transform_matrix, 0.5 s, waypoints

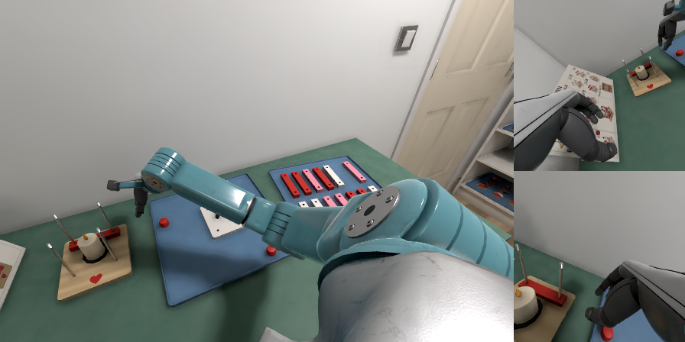R 625 -308 90, 25 33 -91, 80 -60 0, 15, tips 15 26 124, 15 68 126, 7 43 74. L 483 69 225, 0 0 -100, -99 16 0, 50, tips 15 -14 124, 21 -79 125, 4 -79 125. Base. Head -59 37. Camera 120 -74 559, 41 -68 -60, -86 -52 0
right matrix: 0.544 0.802 0.248 0.625 0.733 -0.598 0.325 -0.308 0.409 0.005 -0.912 0.090; gripper: 0.015; thumb: 0.015 0.026 0.124; index: 0.015 0.068 0.126; middle: 0.007 0.043 0.074
left matrix: -0.157 -0.988 -0.003 0.483 -0.988 0.157 0.003 0.069 -0.003 0.003 -1.000 0.225; gripper: 0.050; thumb: 0.015 -0.014 0.124; index: 0.021 -0.079 0.125; middle: 0.004 -0.079 0.125
base: 0.000 0.000 0.000
head: -1.028 0.649

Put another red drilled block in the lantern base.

right matrix: 0.851 0.359 0.383 0.511 0.328 -0.933 0.148 -0.435 0.410 -0.001 -0.912 0.082; middle: 0.007 0.043 0.075
left matrix: -0.157 -0.988 -0.002 0.483 -0.988 0.157 0.004 0.069 -0.004 0.003 -1.000 0.225; index: 0.021 -0.080 0.125
head: -1.025 0.649
